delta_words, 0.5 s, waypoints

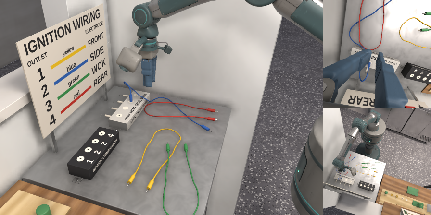R -44 504 924, 1 100 -6, -28 -5 -96, 16. Camera 1499, 1 55 83, 100 -1 0

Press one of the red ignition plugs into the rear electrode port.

R right 113 up 46 near 8 tipnear 11 ccw 9 tipright 23 open 9
